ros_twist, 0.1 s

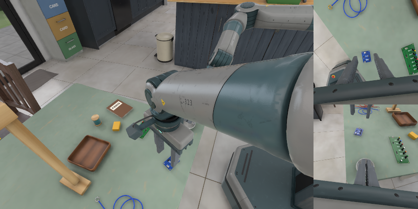R 534 271 35, 12 71 -69, 99 -16 0, 4. L 522 470 79, 0 0 -100, 96 -27 0, 51. Camera 402 680 544, 41 -58 -71, -85 -53 -5

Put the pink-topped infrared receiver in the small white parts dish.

right_twist: {linear: {x: 0.004, y: 0.001, z: -0.010}, angular: {x: 0.00, y: 0.00, z: 0.00}}
right_gripper: {position: 0.000}
left_twist: {linear: {x: -0.004, y: 0.009, z: 0.001}, angular: {x: 0.00, y: 0.00, z: 0.00}}
left_gripper: {position: 0.051}
